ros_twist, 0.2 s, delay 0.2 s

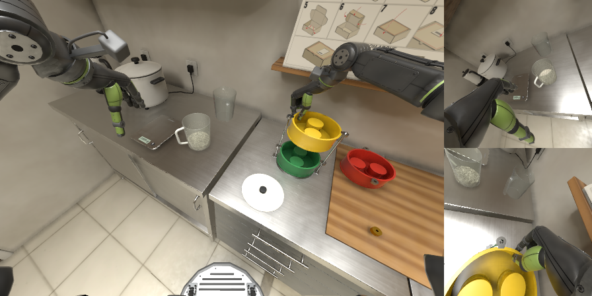R 603 -287 200, -22 -9 -97, 85 48 -24, 0, tips 16 42 123, 16 56 125, 6 45 62, -10 43 56, -22 42 51. L 433 231 317, 0 0 -100, -100 0 0, 96, tips 15 12 123, 21 -106 124, 4 -106 125, -13 -107 122, -28 -104 102. Base. Head 0 46. Camera 111 6 540, 69 0 -72, 0 -100 0

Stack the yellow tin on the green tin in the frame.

right_twist: {linear: {x: 0.000, y: -0.002, z: -0.129}, angular: {x: -0.01, y: 0.01, z: 0.00}}
right_gripper: {position: 0.000}
right_thumb: {thumb_x: 0.000, thumb_y: 0.000, thumb_z: 0.000}
right_index: {index_x: 0.000, index_y: 0.000, index_z: 0.000}
right_middle: {middle_x: 0.000, middle_y: 0.000, middle_z: 0.000}
right_ring: {ring_x: 0.000, ring_y: 0.000, ring_z: 0.000}
right_little: {little_x: 0.000, little_y: 0.000, little_z: 0.000}
left_twist: {linear: {x: 0.000, y: 0.000, z: 0.000}, angular: {x: 0.00, y: 0.00, z: 0.00}}
left_gripper: {position: 0.096}
left_thumb: {thumb_x: 0.000, thumb_y: 0.000, thumb_z: 0.000}
left_index: {index_x: 0.000, index_y: 0.000, index_z: 0.000}
left_middle: {middle_x: 0.000, middle_y: 0.000, middle_z: 0.000}
left_ring: {ring_x: 0.000, ring_y: 0.000, ring_z: 0.000}
left_little: {little_x: 0.000, little_y: 0.000, little_z: 0.000}
cmd_vel: {linear: {x: 0.000, y: 0.000}, angular: {z: 0.00}}
head: {pan: 0.00, tilt: 0.00}
